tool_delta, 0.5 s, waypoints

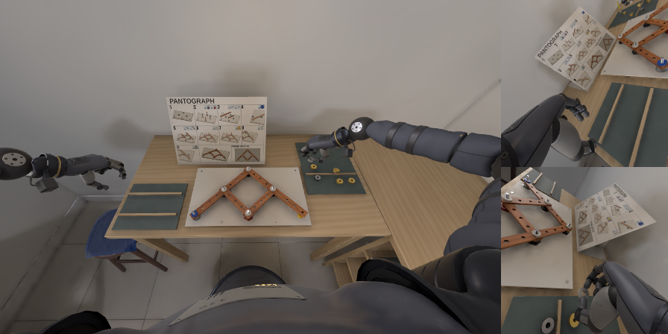R 254 544 453, 0 100 0, -89 0 46, 8, tips 18 30 107, 18 62 108, 7 45 63, -10 42 56, -22 41 51. L -475 489 311, 0 100 0, -56 0 -83, 41, tips 15 -19 124, 24 -75 125, 6 -75 125, -10 -40 65, -21 -39 59. Base. Head -9 53. Camera 641, 0 80 61, 100 0 0

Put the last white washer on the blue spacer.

R660623499500500504492t500503498i500494497m500500501r500500500l500500500 L500500500500500500501t500500500i500500500m500500500r500500500l500499499 B500500500
